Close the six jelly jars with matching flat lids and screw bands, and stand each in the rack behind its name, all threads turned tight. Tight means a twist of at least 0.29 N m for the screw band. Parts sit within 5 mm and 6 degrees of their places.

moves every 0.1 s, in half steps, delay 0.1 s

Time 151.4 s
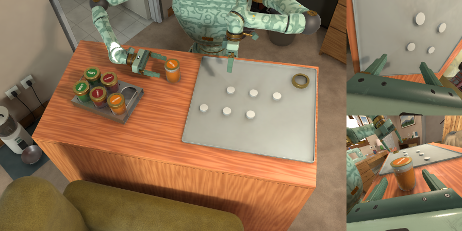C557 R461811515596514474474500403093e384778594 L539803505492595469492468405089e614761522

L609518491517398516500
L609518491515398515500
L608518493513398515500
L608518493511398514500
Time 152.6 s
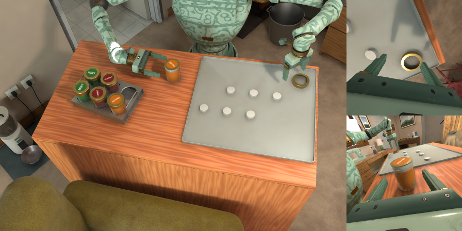C557 R461811516596514474474500403093e384778594 L606814500501600497581501559092e648767559

L529504500502470501500
L513500499502486501500
hold
L500498500
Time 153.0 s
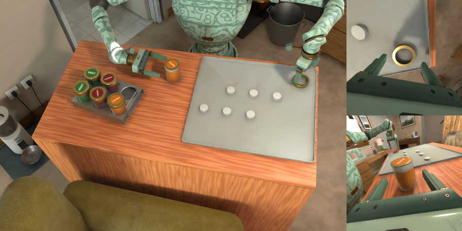C557 R461811516596514474474500403093e384778594 L613815499500600500562500578092e649768561

hold
L500502500
L500520500
L501538498
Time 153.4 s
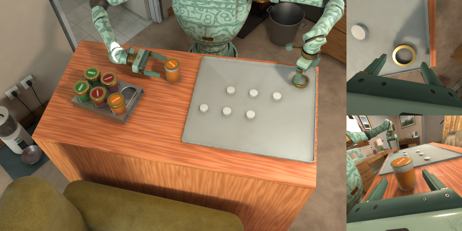C557 R461811516596514474474500403093e384778594 L613816499500600500563500578092e649768561

L500542500
L502538501
L501524503
L499510502498500499472
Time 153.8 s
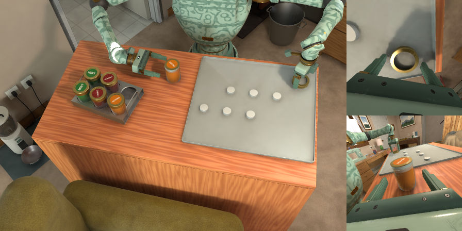C557 R461811516596514474474500403093e384778594 L613825499500600500563500578092e649769561

hold
L500498500500500500500
hold
R502502501 L499496502
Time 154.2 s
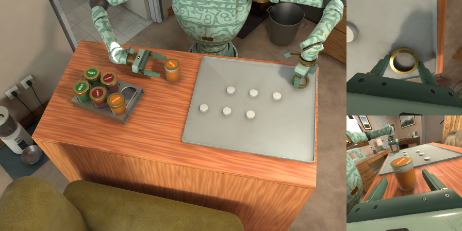C557 R461811516596514474474500403093e384778594 L613825499500600500563500578074e649770561

R516508498 L493484501
R531514494500500500497 L481470503
R543518491 L452466505
R551520490 L420468508
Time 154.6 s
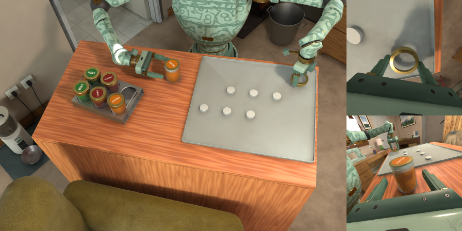C557 R465813515596514474474500403093e384780592 L610821499500600500563500578074e648769560

R544516489 L397470511e475478447
R530510491500500500494 L385472513500498500500e466472439
R515504496 L381474513499498502500e456470432
R504502500500500500470 L375476515
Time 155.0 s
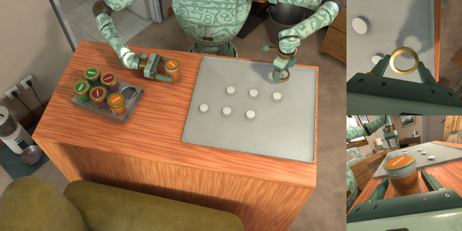C557 R474816512596514475474500403086e387783586 L588815501501600500562500578074e643765550

R502500501 L374476514
L373478516501500503500
L373478516501498503500
L374476514
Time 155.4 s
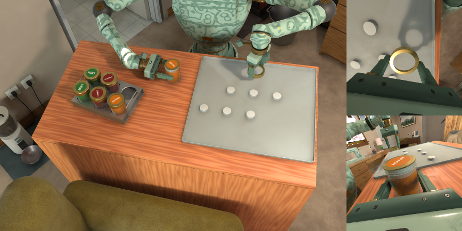C557 R474816512596514474474500403066e387783585 L561810504501600500562499579074e629757533

L372476513e398456444
L373478516e390434462
L373476516e384428475
L374474514e381434487
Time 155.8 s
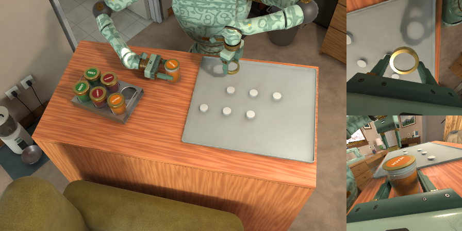C557 R474816512596514474474500403066e387783585 L534805508502600500561499579074e606746522

L374476514500498504500e379454492
L374478514e383474497
L375478515e381486502
L376476513e382494509
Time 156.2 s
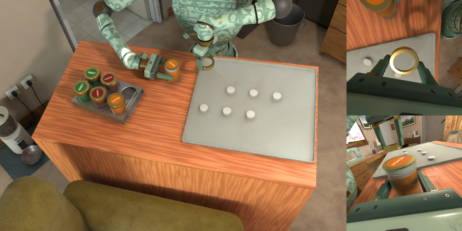C557 R474816512596514474474500403066e387783585 L507800511501600500560499580074e579736520

L379478512e385500517
L385482513499498502500e389508523
L398488512
L412494511
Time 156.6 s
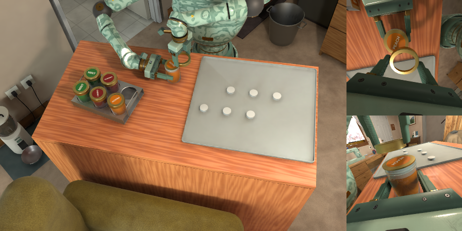C557 R474816512596514474474500403066e387783585 L481796513501600500559499581074e554735523

L438502506
L463508504
L485506500
hold
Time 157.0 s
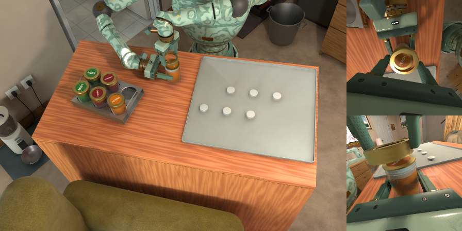C557 R474816512596514474474500403066e387783585 L469797515501600500559500581074e540739528

hold
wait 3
L501500498
hold
hold
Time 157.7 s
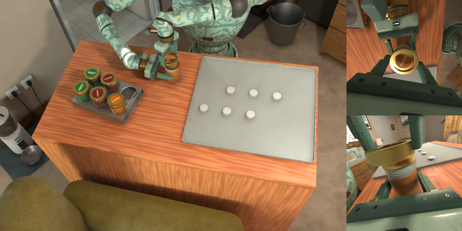C557 R474816512596514474474500403066e387783585 L469797514500600500559500581074e539739528

hold
L511506496
L517516490
L515520491502500501500
L508522497
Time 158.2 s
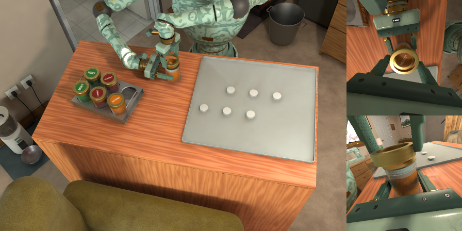C557 R474816512596514474474500403066e387783585 L471799513500600499559500581074e541740527

L503520499
L502518501500504500500
L502512501500526500500
L504504502500554500500
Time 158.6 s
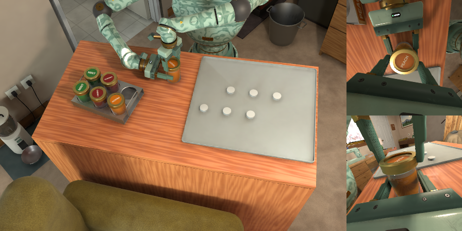C557 R474817512596514474474500403066e387783585 L472803512500600500560500580074e542742525

R499500502499498502500 L504504502500580500500
L502504501500598500500
R499500502500496500500 L503504499500606500500
L503504499500608500500
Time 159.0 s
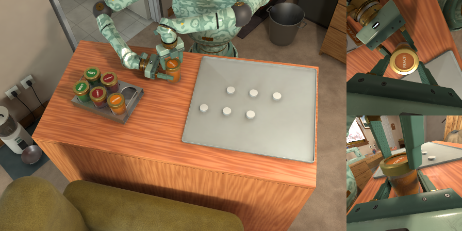C557 R474817512596514475475500403066e387783585 L472803512500600500593500537074e543747522

R499500502500496500500 L503504499500608500500
L503504499500608500500
L503504499501606503500
R498500504500496500500 L503504499501608503500
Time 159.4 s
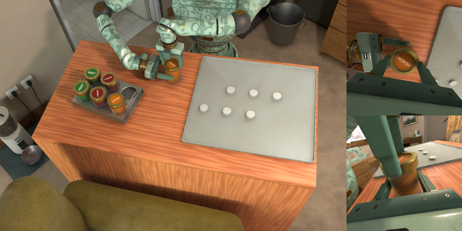C557 R474817512596514477477500403066e388783584 L472804512501600500591499458074e543755521

L503504499501610503500
R498500504498496499500 L501504498502608501500
L501504498502606501500e491546500
R498500504497496501500 L501504498501606503500
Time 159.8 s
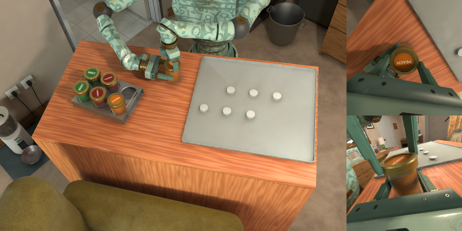C557 R474817512597514478478501402066e388783584 L472804512500600500532499405074e542763520

L503504499501608503500
R498498504498496504500 L503504499502608501500
R498500504499494502500 L500504500500608500500e489520504
L500504500500608500500e495510502
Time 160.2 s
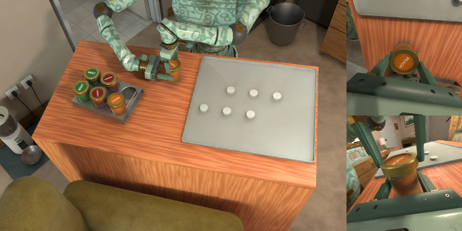C557 R474817512597513480479501402066e388783583 L472804512499600500454499411074e540771520

R500498504 L502504501500608500500e497504501
R500498504498496504500 L502502501500608500500e500500500
L502502501500608500500e497502501
R500498504499496502500 L502504501500608500500e496502500
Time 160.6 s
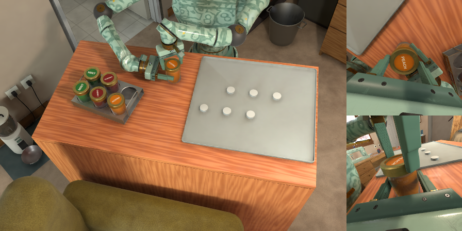C557 R474817512597513482482501402066e389783582 L472804512500600500404499472074e540772520

R500498504499496502500 L501504503500606500500e500500500
R500498504499496502500 L501502503500606500500e500502500
R500500504499496502500 L501502503500608500500e502504501
R498500504499496502500 L501504503501608503500e503504499
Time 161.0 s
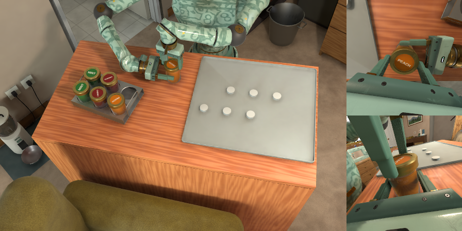C557 R474817512598513483483500401066e389783582 L472804512500600500414500550074e540772520

R498500504499496502500 L501502503501608503500e503504499
R499500502499496502500 L501502503501608503500e503506499
R498500504500496500500 L503504503502608501500e503504497
R498500504500496500500 L503504503504606502500
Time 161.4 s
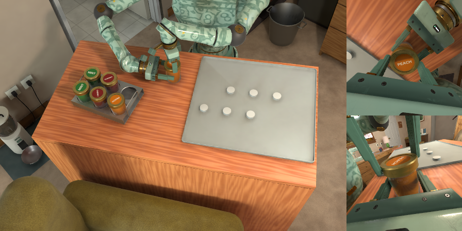C557 R474817512598514485485500401066e389783581 L472804512500600499476501597074e540772521

R498500504499496502500 L503502503504590500500
R499498502499496502500 L504502502503572499500
L504502502503554499500
L504502502503538499500
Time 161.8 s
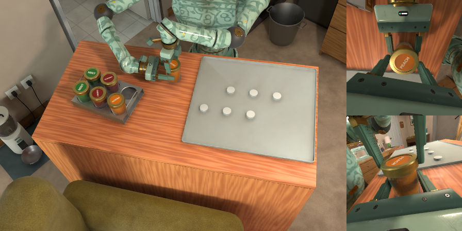C557 R474817513598514487487501401066e390783581 L472805512500600499542501591074e539776521

L504502502503520499500
hold
hold
R499500502497496501527 L503502503501506498518
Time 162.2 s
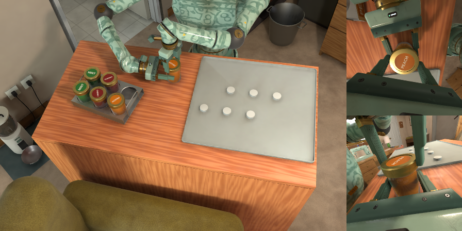C557 R474817513598514486486501401066e389783581 L472804512499600499556501583074e539777521

hold
R499498502 L502502501503504499500
hold
hold
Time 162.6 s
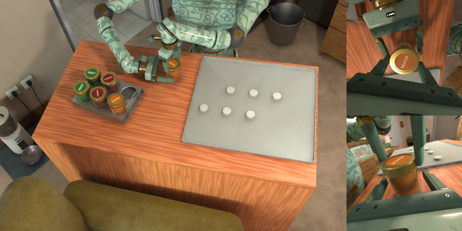C557 R474817513598514487487500401093e389783581 L472805512500600499557501582082e538777521

hold
L501496503
L501480503
L505462498500496500500
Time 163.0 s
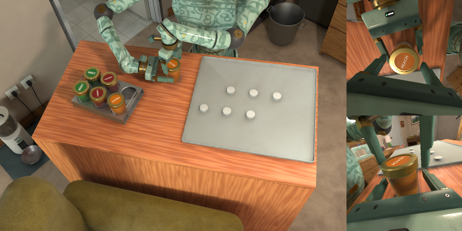C557 R474817513598514488488500401093e390783581 L472805512500600500558500582092e538777521

L527456488497474503500
L554456476495446507500
L582460464495422511500
R502498501501500503500 L597464458494408513503
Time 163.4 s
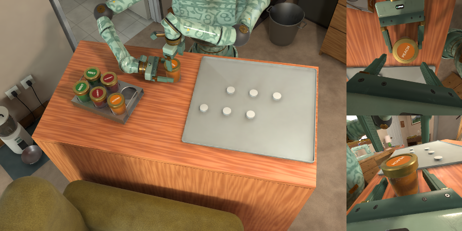C557 R474817513598514488488500401093e390783581 L478796510498600498540503592092e546769518

R502496501502498514500 L605468455494400515500
R502494501503496528500 L607470456495398515500
R503488503506496546500e503418484 L605470455497400516500
R501486503507498564500e512384477 L603472456496404518500
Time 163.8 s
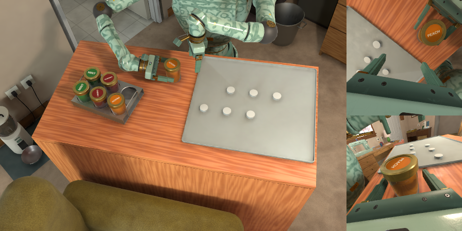C557 R474816513596524489489500401093e389778580 L500789500490599488468508594095e572761512

R500484500510506577500e529358474 L589478463495420515500
R496482498512516582500 L569482472497436512500
R495482498512526571500e563360477 L546488479499456508500
R495486498512530558500e557400484 L530492487499474506500
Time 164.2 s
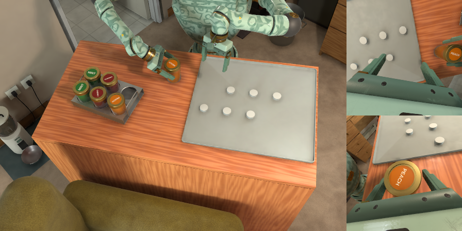C557 R474813513570571490485501401093e396749574 L519784492488597479418502558095e592755515

R496492498511528540500e547440483 L513496495499488502500
R498494499507522525500e531464490 L503498499500496500500
R499496502503510512500
hold
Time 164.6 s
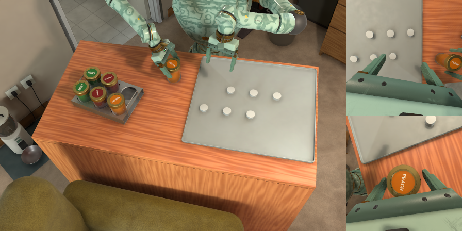C557 R473811512541590484465500406093e405734571 L523784490488597477412500547095e596754516

hold
L501498503
hold
hold
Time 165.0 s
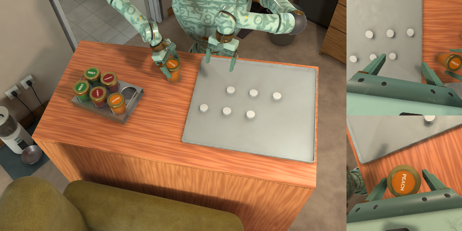C557 R473811512539591485465500407093e406733571 L523784490488597477412500547095e596754516

R499498502501502498500
hold
R501500503500500500500
R501500503500500500470
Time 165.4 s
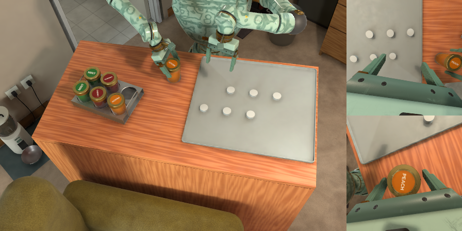C557 R473811512540591485464500407093e406734571 L523784490488597477412500547095e596754516

hold
hold
hold
R500496500
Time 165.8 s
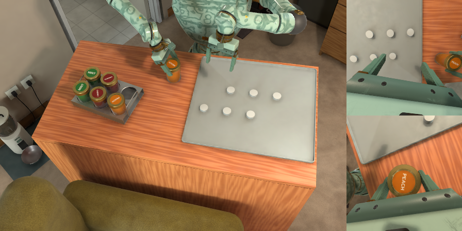C557 R473811513540591485464500407074e406734571 L523784490488597477412500547095e596754516

R500484500
R502470501
R501462503
R499460502
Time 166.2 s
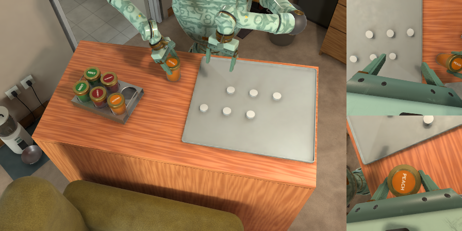C557 R473807512540591485464501407074e406733572 L523784490488597477412500547095e596754516

R499472502
hold
hold
hold
R486494496500504500500
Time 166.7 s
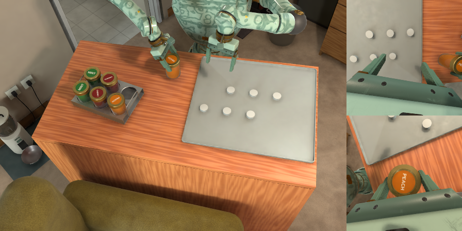C557 R473803513540591485464500407074e406731573 L523784490488597477412500547095e596754516

R471492492500512500500e483508514
R450488484500522500500e473516521
R433486479500528500500e470520524
R414482471498536499500e464524532
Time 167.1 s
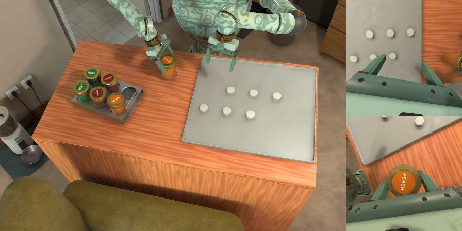C557 R467802510538591482455501411074e403733576 L523784490488597477412500547095e596755516

R398480464498544499500e462526536
R389478460500550500500e472520529
R383476453499552502500e479522519
R388476451499550502500
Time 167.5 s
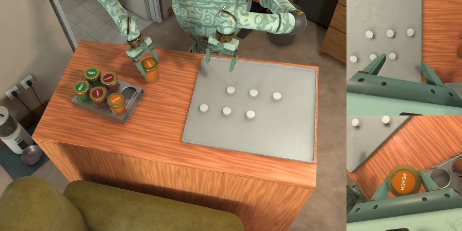C557 R446799503531591471430501429074e395738583 L523783490488597477412500547095e596754516

R401480447500546500500
R431484443500538500500
R462492444499528502500
R482504457497516501500
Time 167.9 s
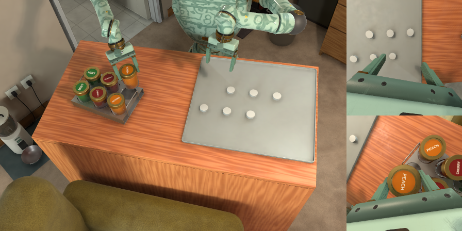C557 R425796491519591463410501456074e395740582 L523784490488597477412500547095e596755516

R493514477497508501500
R497508492
hold
R504494502
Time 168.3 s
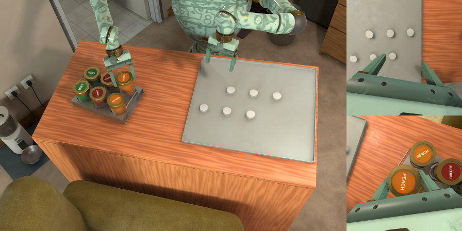C557 R422798485515591461407500464074e397741577 L523784490488597477412500547095e596755516

hold
hold
hold
R500506504
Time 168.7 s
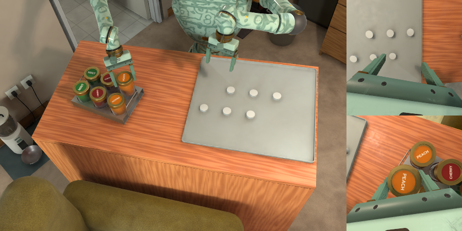C557 R422798484515591460407500464074e397741577 L523784490488597477412500547095e596755516

R498518504
R498524504
R498526504
R501528503
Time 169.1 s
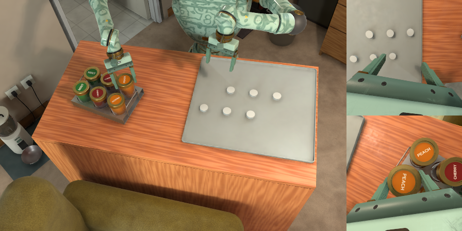C557 R422803485515591460407500464074e396743577 L523784490488597477412500547095e596755516

R501530503
R501526503
R499516502
R501506503
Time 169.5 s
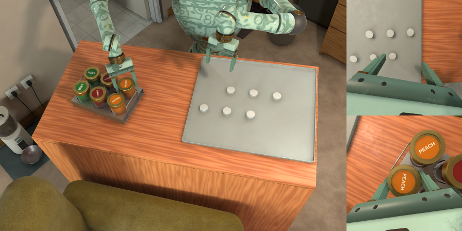C557 R422810485515591460407500464074e396746576 L523784490488597477412500547095e596755516

hold
hold
hold
R499500502500500500510
R499500502500500500509
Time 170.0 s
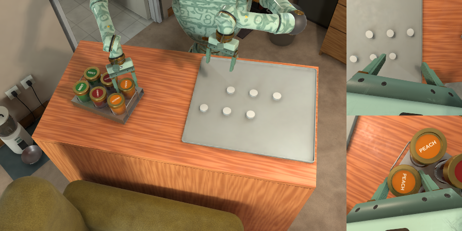C557 R422810485515591460407500464074e395746576 L523784490488597477412500547095e596755516

hold
hold
R501488503
R501470503
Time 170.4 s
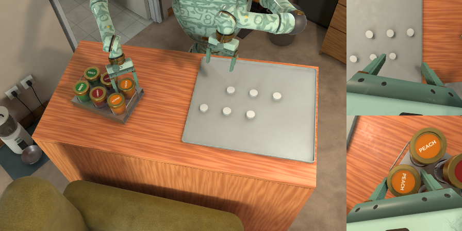C557 R422810485515591461407500464083e395746576 L523784490488597477412500547095e596755516

R502446505
R505422513
R512418538500500500506
R523430571
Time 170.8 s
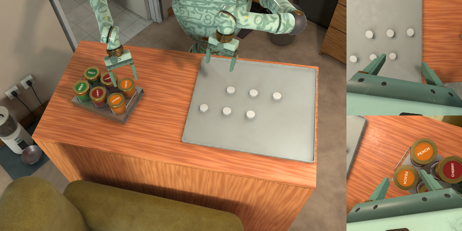C557 R422797487515590460407500464083e396742578 L523784490488597477412500547095e596755516

R528450591501500498509
R528472595e466512566
R522490580e470522552
R515498555e480520535
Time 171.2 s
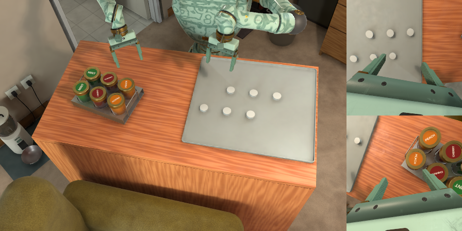C557 R428788505516590460407500464094e390739592 L523784490488597477412500547095e596755516

R511500533e492508518
Re497504507
hold
hold
